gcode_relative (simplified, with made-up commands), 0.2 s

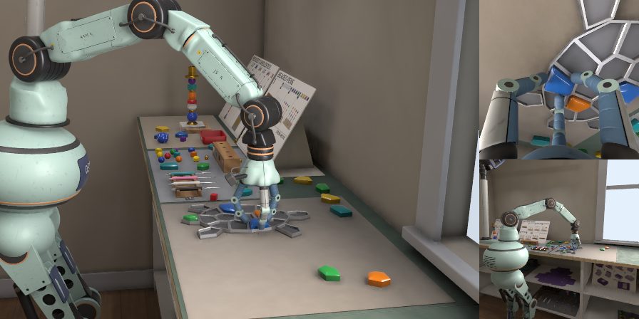R 516 -360 826, 0 1 -100, -10 100 1, 43, tips 0 -29 146, 26 15 146, -25 15 146. Base. Camera 277 -1790 1362, 13 96 -26, 99 -13 2

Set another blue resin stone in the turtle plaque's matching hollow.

G91 G1 X-0.1 Y0.0 Z1.2 A0.0 B0.0 C0.0 S44.7
